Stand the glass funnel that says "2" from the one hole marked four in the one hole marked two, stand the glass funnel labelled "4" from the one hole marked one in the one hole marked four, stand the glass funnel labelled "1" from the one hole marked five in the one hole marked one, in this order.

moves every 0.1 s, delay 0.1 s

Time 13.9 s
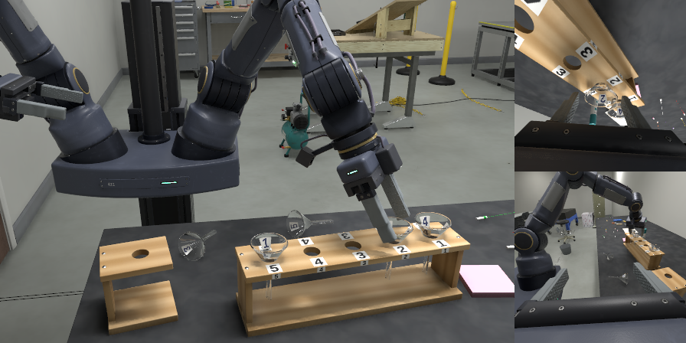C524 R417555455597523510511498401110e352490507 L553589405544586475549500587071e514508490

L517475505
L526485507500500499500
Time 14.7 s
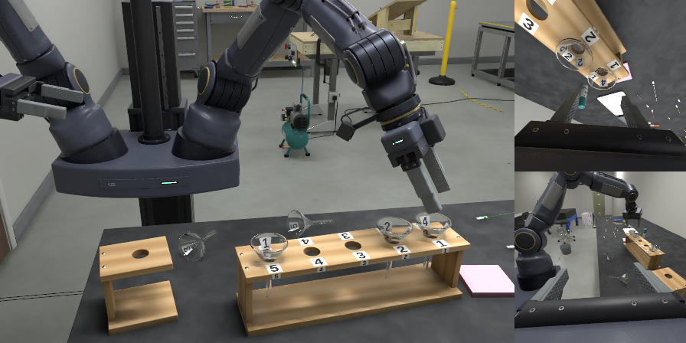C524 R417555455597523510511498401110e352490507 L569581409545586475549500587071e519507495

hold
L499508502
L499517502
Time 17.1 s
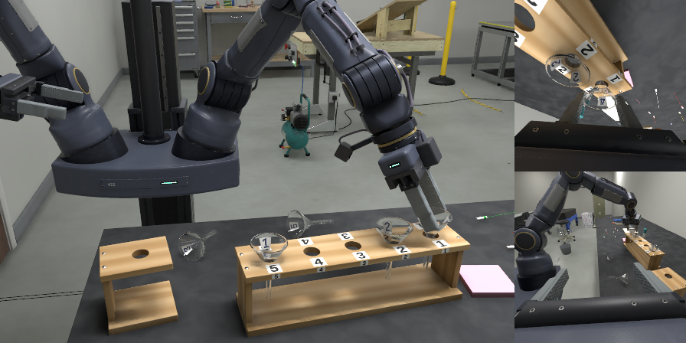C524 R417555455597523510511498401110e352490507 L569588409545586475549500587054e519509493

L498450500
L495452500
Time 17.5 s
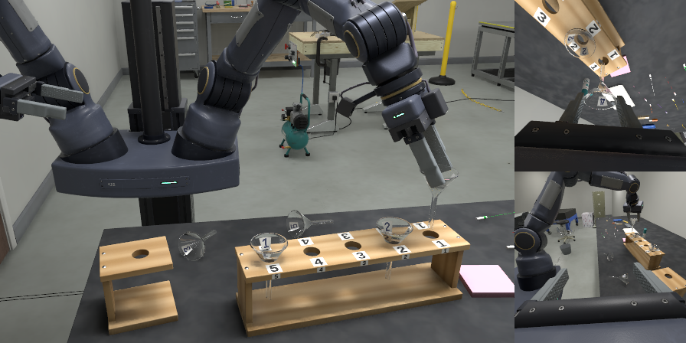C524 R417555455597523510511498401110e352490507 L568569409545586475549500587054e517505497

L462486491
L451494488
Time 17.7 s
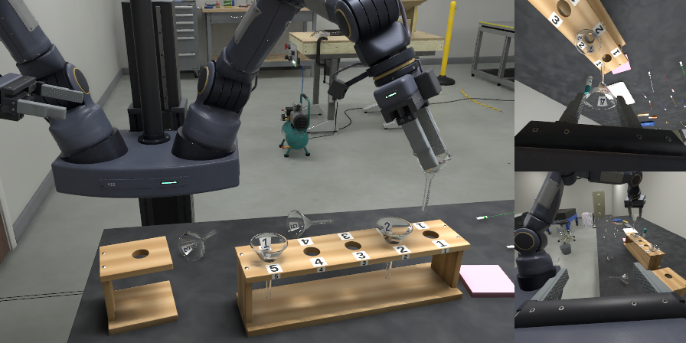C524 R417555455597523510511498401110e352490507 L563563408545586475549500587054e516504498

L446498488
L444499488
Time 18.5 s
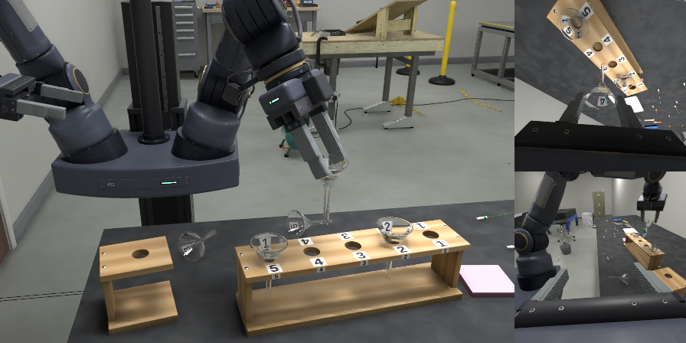C524 R416555455597523510511498401110e352490507 L524564398545586475549500587054e502502491

L494509500
hold
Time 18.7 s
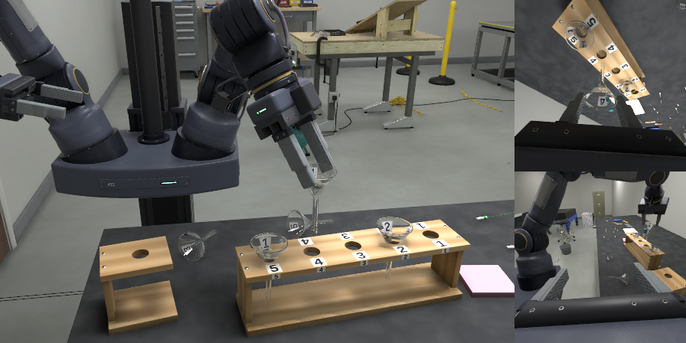C524 R416555455597523510511498401110e352490507 L521567397545586475549500587054e500502489

hold
hold
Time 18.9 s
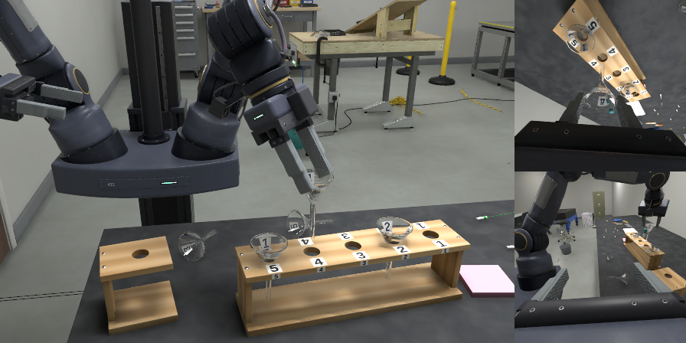C524 R416555455597523510511498401110e352490507 L520568397545586475549500587054e500502489

hold
hold
L501499501
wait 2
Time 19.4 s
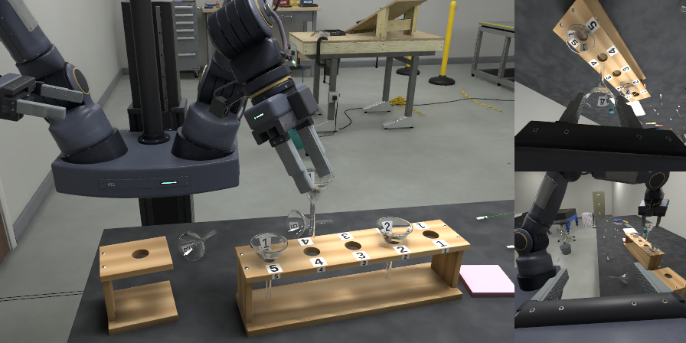C524 R416555455597523510511498401110e352490507 L520568397545586475549500587054e500502489

hold
L500508500
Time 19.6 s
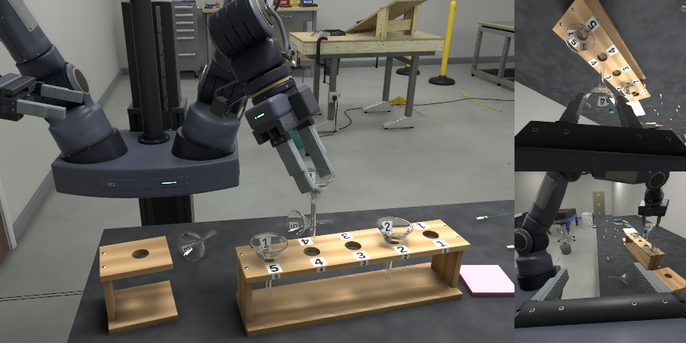C524 R417555455597523510511498401110e352490507 L521568397545586475549500587054e500502489

L500519499
L501528500e504508492
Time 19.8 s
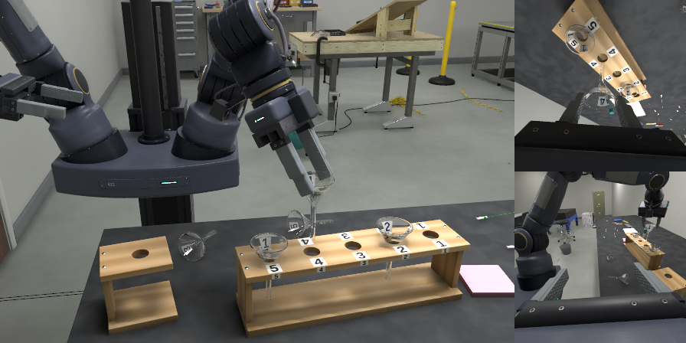C524 R416555455597523510511498401110e352490507 L521570397545586475549500587054e500503489

L500532501
L500532501
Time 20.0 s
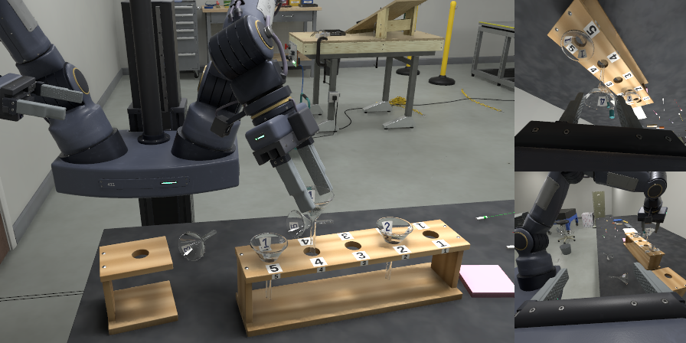C524 R416555455597523510511498401110e352490507 L521577397545586475549500587054e501504487

L500529501
L500524501
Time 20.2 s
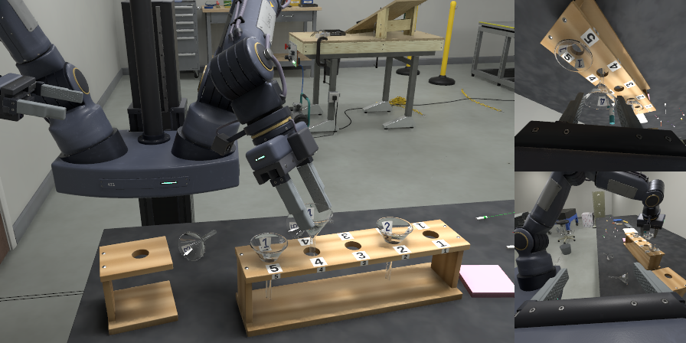C524 R417555455597523510511498401110e352490507 L521583397545586475549500587054e501506485

L500520501
L500514501
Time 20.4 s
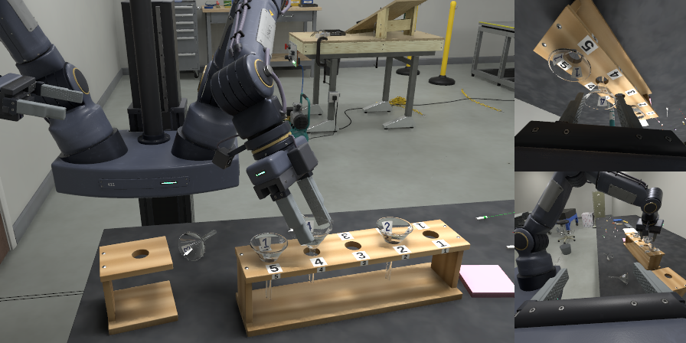C524 R417555455597523510511498401110e352490507 L521588397545586475549500587054e501507484

L500510502
L500504502
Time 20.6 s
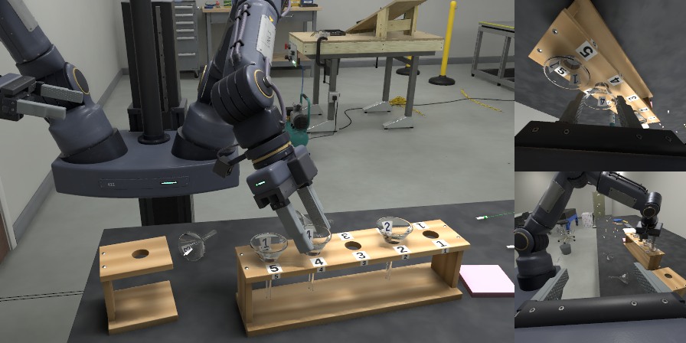C524 R417555455597523510511498401110e352490507 L521592397545586475549500587054e501508483

L500501501
hold
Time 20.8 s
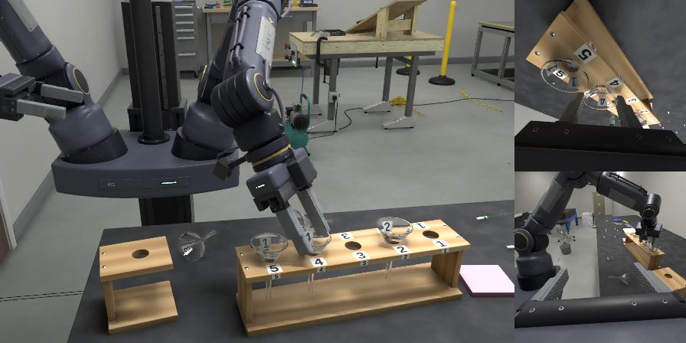C524 R416555455597523510511498401110e352490507 L521592397545586475549500587054e501508483

hold
L500499500500500500517
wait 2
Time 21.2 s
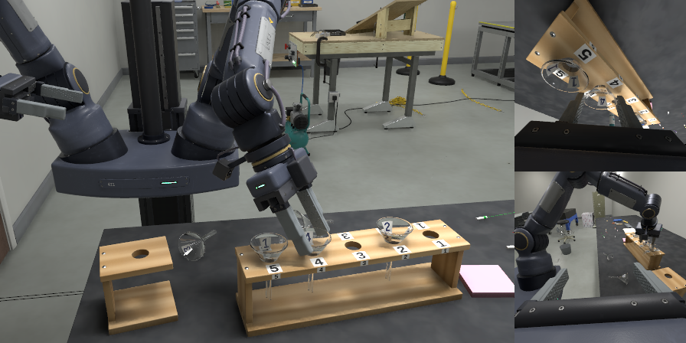C524 R416555455597523510511498401110e352490507 L521592397545586475549500587054e501509482

L500500501
hold
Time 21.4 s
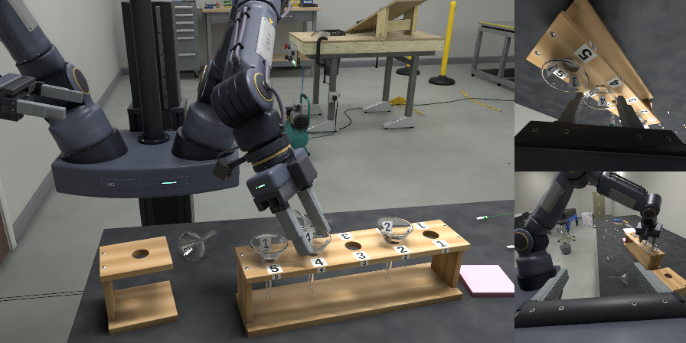C524 R417555455597523510511498401110e352490507 L521592397545586475549500587063e501509482

hold
hold
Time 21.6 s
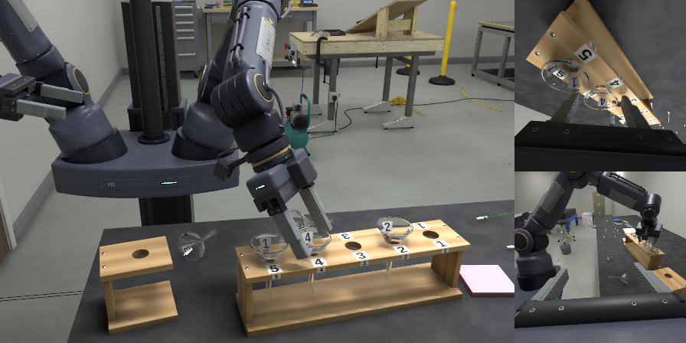C524 R416555455597523510511498401110e352490507 L521592397545586475549500587071e501509482

hold
L500487501
L498475501
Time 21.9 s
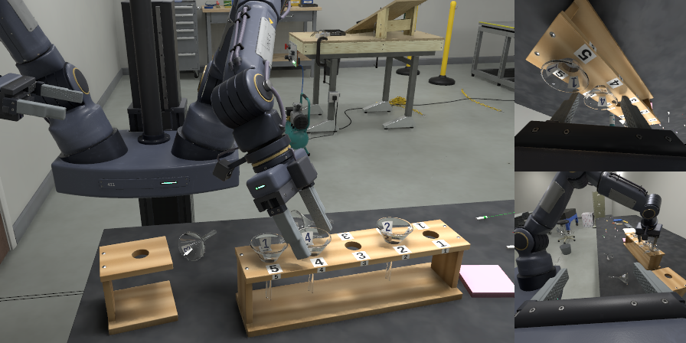C524 R416555455597523510511498401110e352490507 L521592397545586475549500587071e501509482

L491471499500500501500
L483476497
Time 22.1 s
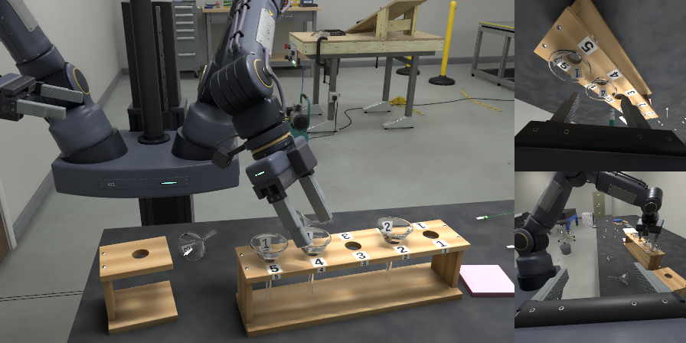C524 R417555455597523510511498401110e352490507 L520586397545586475549500587071e501507484

L474484494
L469493493
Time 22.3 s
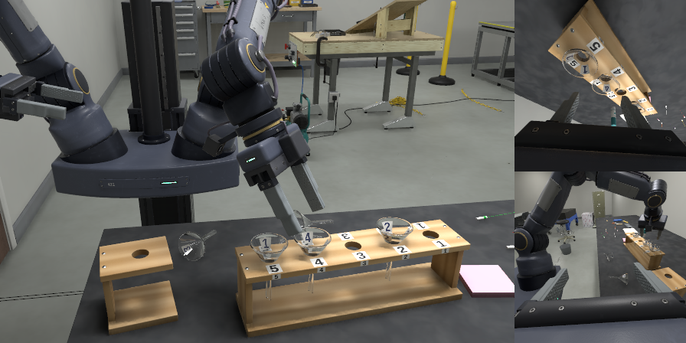C524 R417555455597523510511498401110e352490507 L516582396544586475549500587071e500506484

L471499494
L476500496
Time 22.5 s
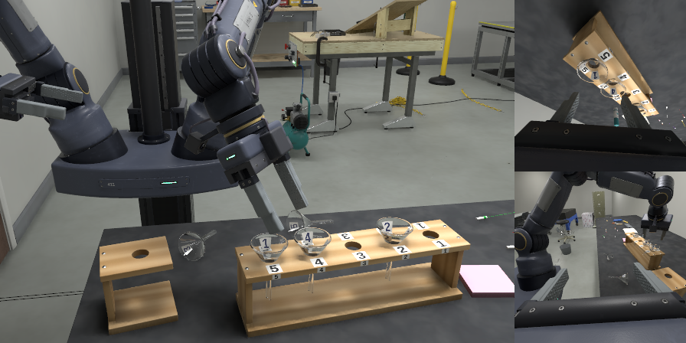C524 R416555455597523510511498401110e352490507 L509581394544586475549500587071e497506483

L487500498500500501500
hold
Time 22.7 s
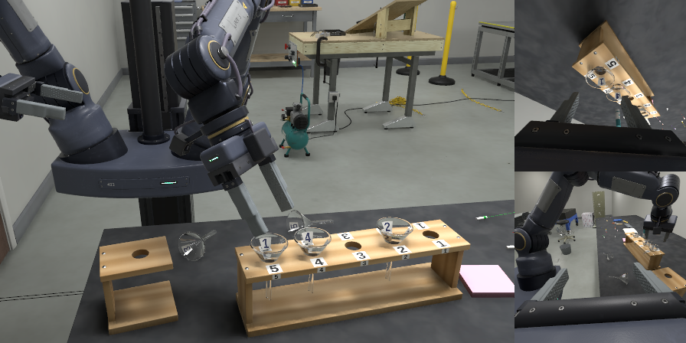C524 R416555455597523510511498401110e352490507 L505581393544586475549500587071e494507482

hold
hold
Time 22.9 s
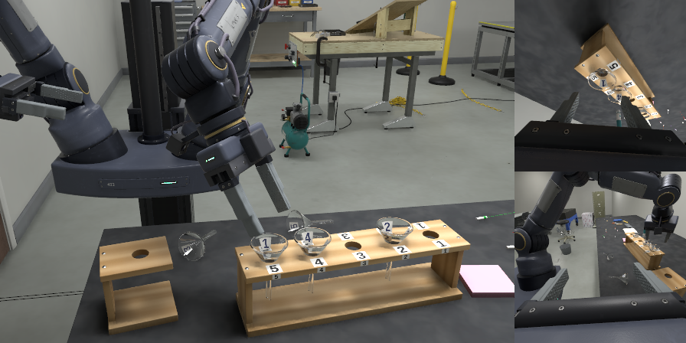C524 R416555455597523510511498401110e352490507 L505581393544587475549500587071e493507481

L501509501
L501518501e503507494
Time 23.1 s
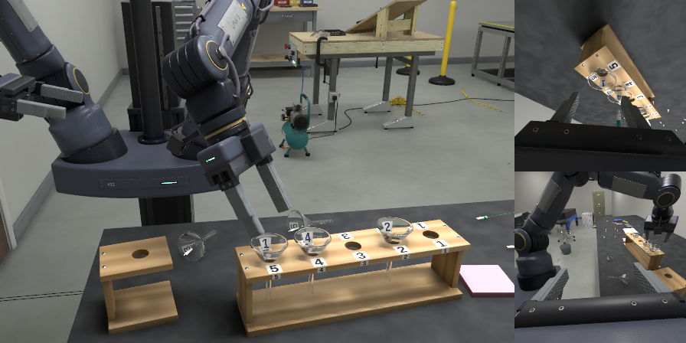C524 R416555455597523510511498401110e352490507 L505581393544587475549500587071e494507481

L501521501e503508493
L500519501
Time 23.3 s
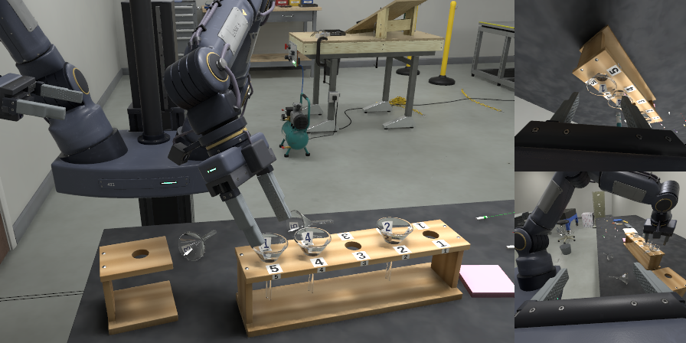C524 R416555455597523510511498401110e352490507 L505586393544587475549500587071e494508480

L500515501
L500511501
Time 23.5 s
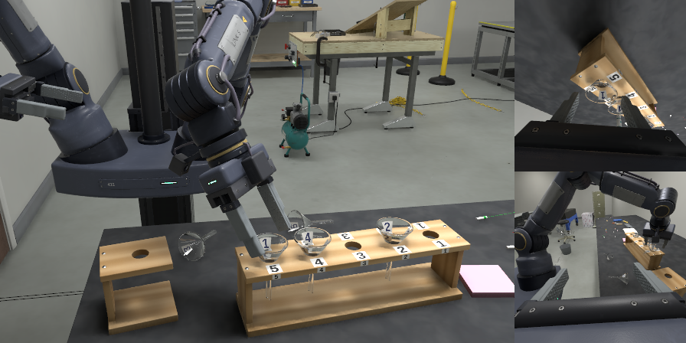C524 R416555455597523510511498401110e352490507 L505590393544587475549500587071e494510479

L500506502
hold
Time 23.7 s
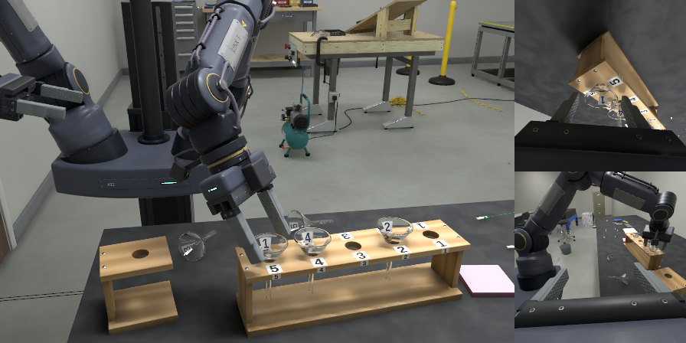C524 R416555455597523510511498401110e352490507 L505592393544587475549500587071e494510478

hold
L500499500500500500479
hold
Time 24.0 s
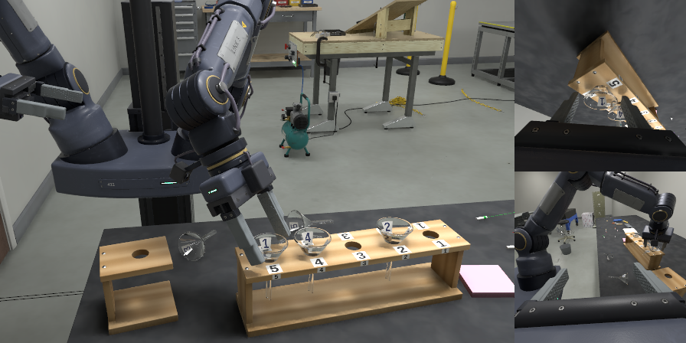C524 R416555455597523510511498401110e352490507 L505592393544587475549500587071e494510478

hold
hold
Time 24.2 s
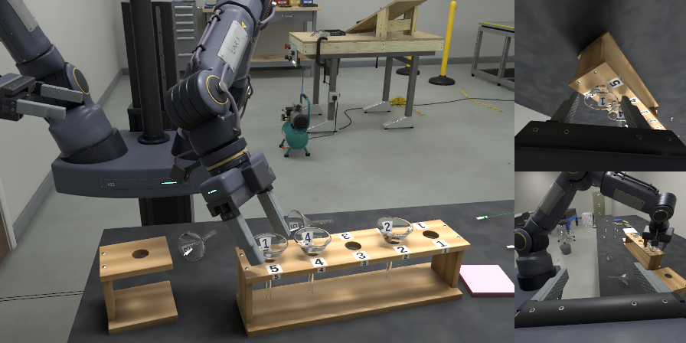C524 R416555455597523510511498401110e352490507 L505592393544587475549500587071e494511478

hold
hold
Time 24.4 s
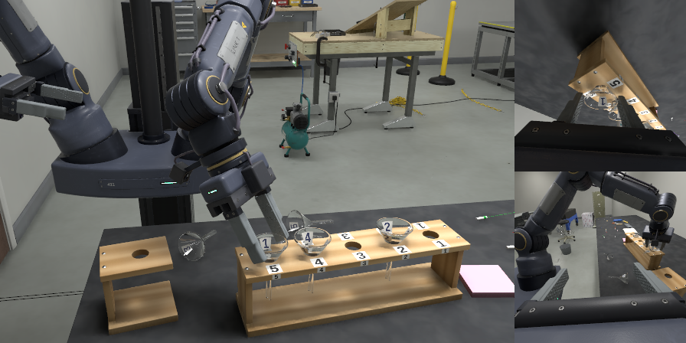C524 R416555455597523510511498401110e352490507 L505592393544587475549500587054e494511478

hold
L501499502500500500494
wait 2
L500490501
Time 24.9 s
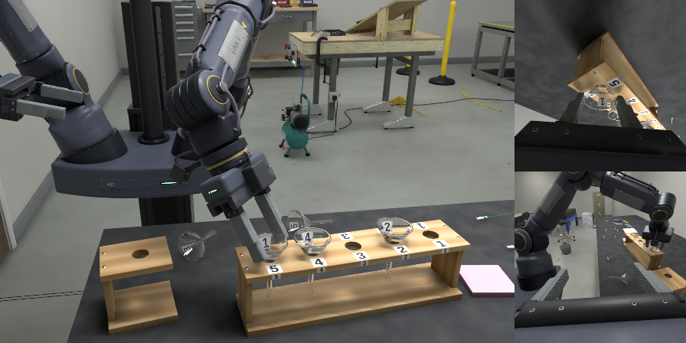C524 R416555455597523510511498401110e352490507 L505592393544587475549500587054e494511478

L500479501
L499467501
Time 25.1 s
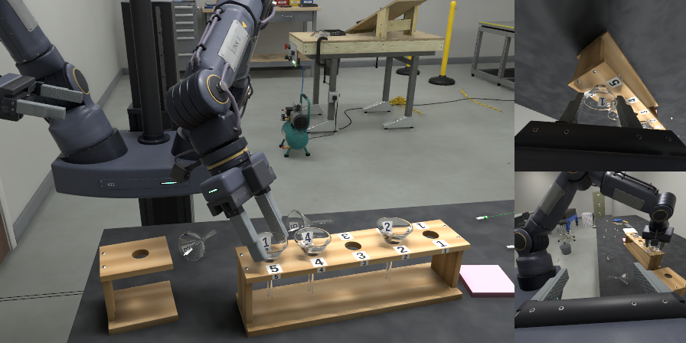C524 R416555455597523510511498401110e352490507 L505591393544587476549500587054e494510478

L500459501
L501452501
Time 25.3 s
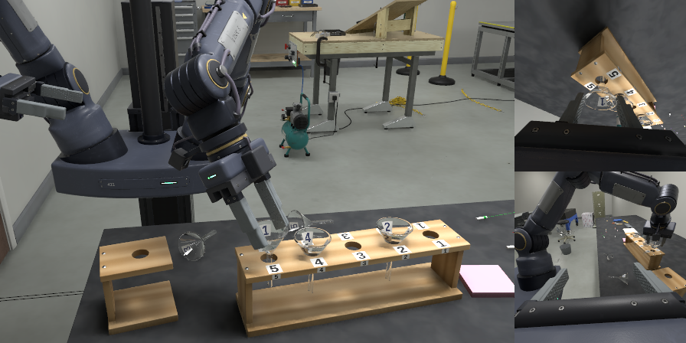C524 R416555455597523510511498401110e352490507 L505585393544587476549500587054e494508480

L503452502
L510460503
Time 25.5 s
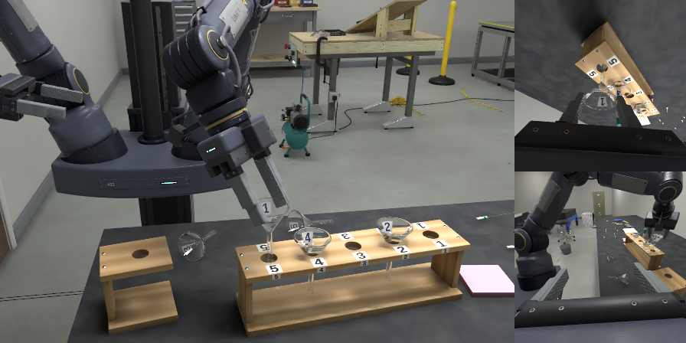C524 R416555455597523510511498401110e352490507 L505575393544587475549500587054e494506482

L520470505
L532485509
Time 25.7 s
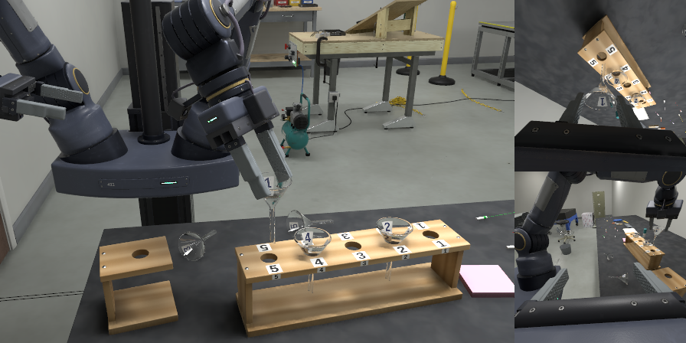C524 R416555455597523510511498401110e352490507 L507566393544587475549500587054e494504485

L543492512
L550497513e524497513
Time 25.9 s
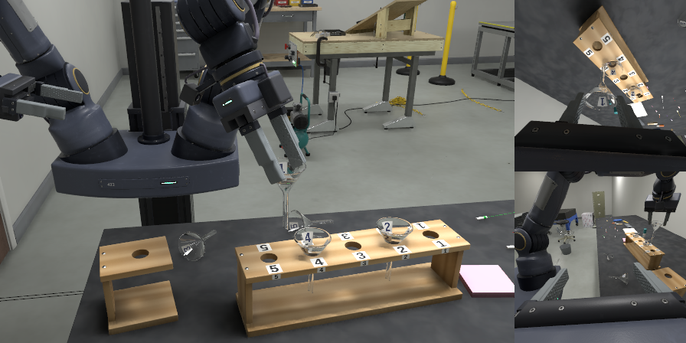C524 R416555455597523510511498401110e352490507 L512563395544587476549500587054e497503487

L551499513e524499512
L552499514
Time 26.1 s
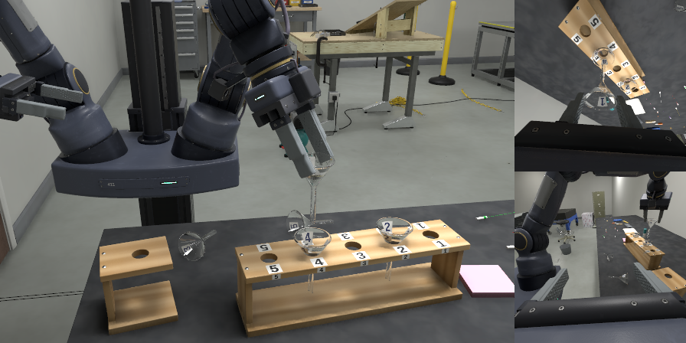C524 R416555455597523511511498401110e352490507 L523562397544587476549500587054e502502490

L552499514
L552499514
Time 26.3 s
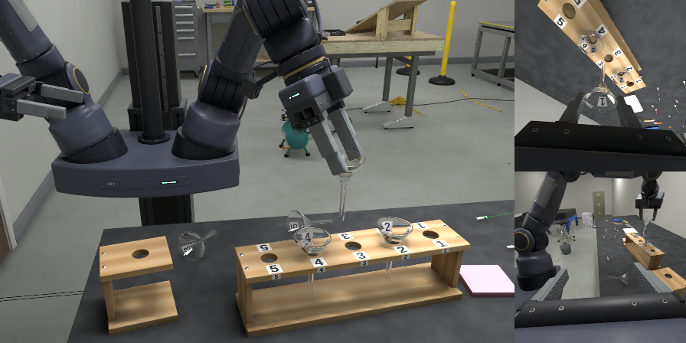C524 R417555455597523510511498401110e352490507 L534562400544587476549500587054e506502492

L551499514
L548499513
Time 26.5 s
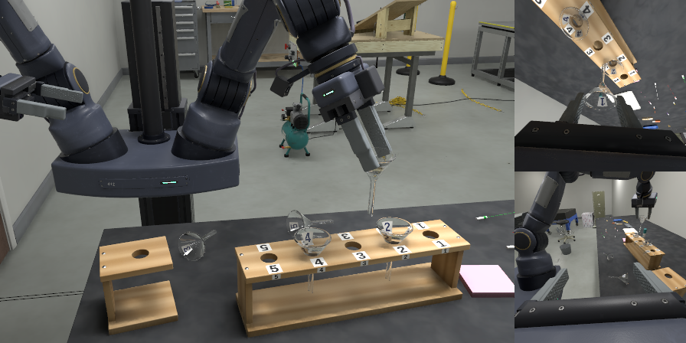C524 R417555455597523510511498401110e352490507 L545562403543587476549500587054e510502494

L543500512
L535505510
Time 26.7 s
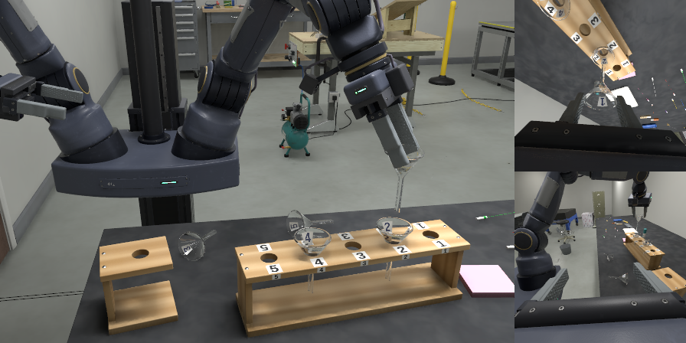C524 R417555455597523510511498401110e352490507 L555562405543587476549500587054e513503496

L528510508
L519513506
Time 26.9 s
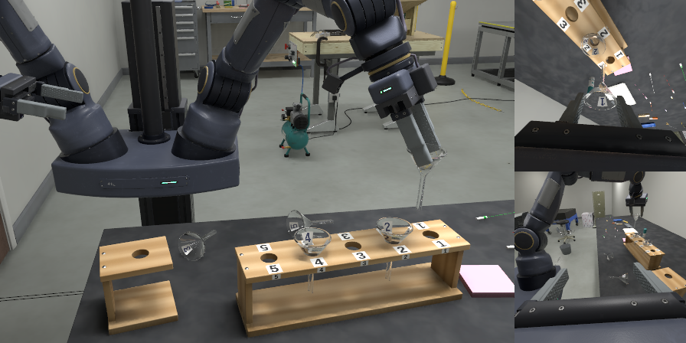C524 R417555455597523510511498401110e352490507 L563563407543587475549500587054e516504497

L511512504
L504508502
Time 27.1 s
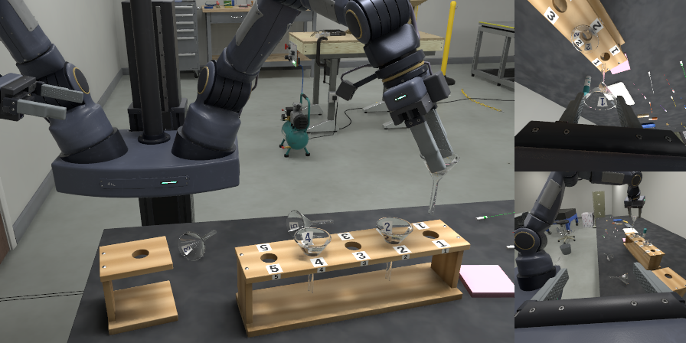C524 R417555455597523510511498401110e352490507 L568566408543587476549500587054e518505497

hold
L499499501
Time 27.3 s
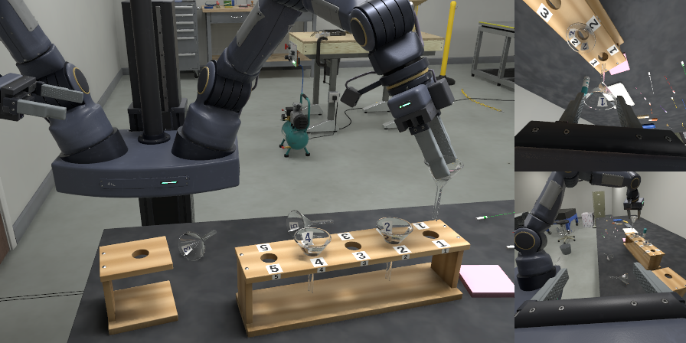C524 R417555455597523510511498401110e352490507 L569568409544587476549500587054e518506497

hold
hold
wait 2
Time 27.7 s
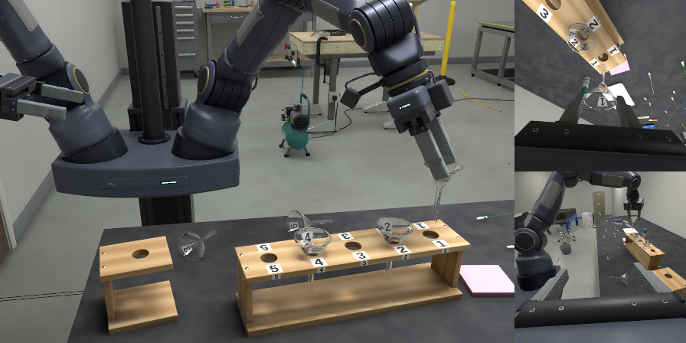C524 R417555455597523510511498401110e352490507 L569568408544587476549500587054e518506497

L499498501
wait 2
L499499501
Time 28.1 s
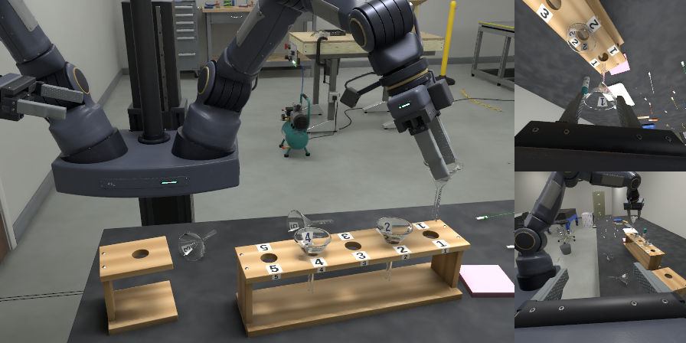C524 R417555455597523510511498401110e352490507 L569568408544587476549500587054e518506497

hold
L499504502
L499513502
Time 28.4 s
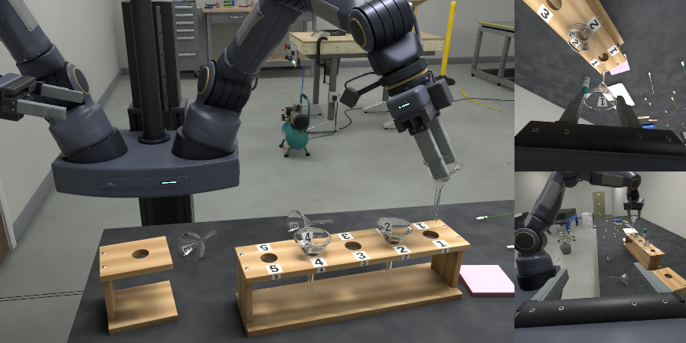C524 R417555455597523510511498401110e352490507 L569568408544587475549500587054e518506497

L499523502
L499531502
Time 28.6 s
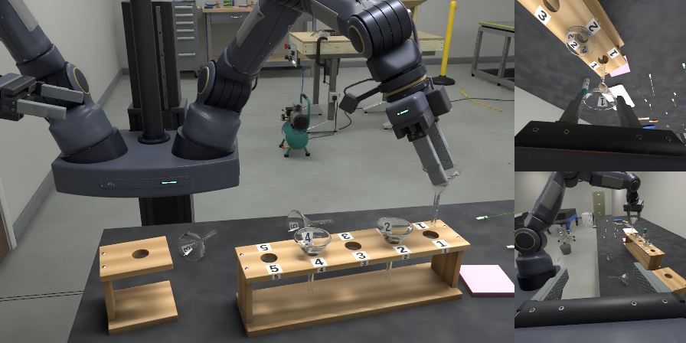C524 R417555455597523510511498401110e352490507 L569572409544587476549500587054e518506496

L499533502
L500531501e506509494
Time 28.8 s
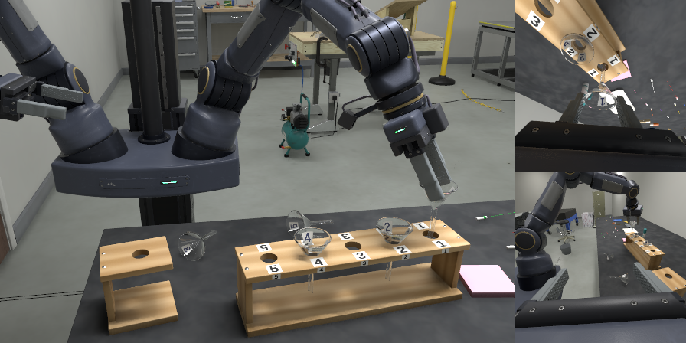C524 R417555455597523510511498401110e352490507 L569579409544587476549500587054e519507496

L499526501
L499521501
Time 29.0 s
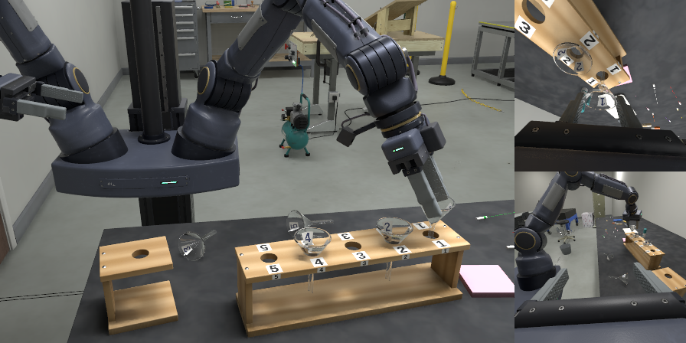C524 R417555455597523510511498401110e352490507 L569585409544587476549500587054e520509494

L499516501
L500511501
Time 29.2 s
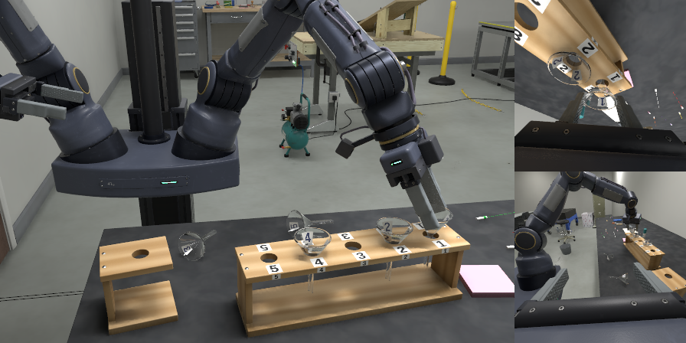C524 R417555455597523510511498401110e352490507 L569590409544587476549500587054e521510493

L500507502
L499503501
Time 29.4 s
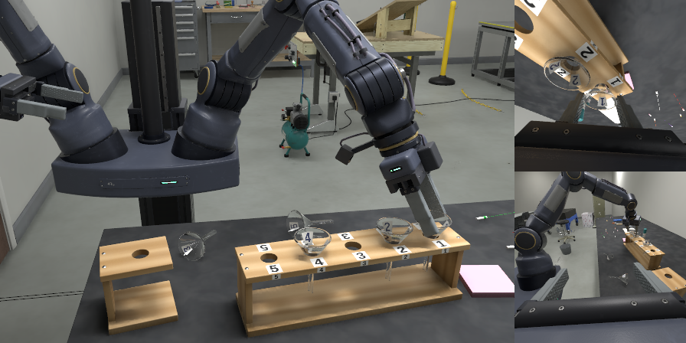C524 R417555455597523510511498401110e352490507 L569592409544587476549500587054e521511492

hold
L499499501
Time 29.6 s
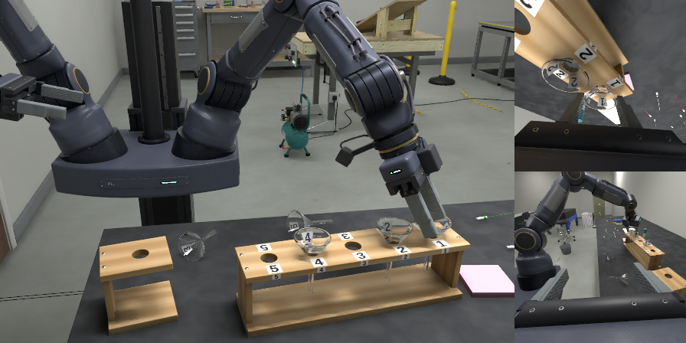C524 R417555455597523510511498401110e352490507 L569592409544587476549500587054e521511492

hold
L499499501500500500517
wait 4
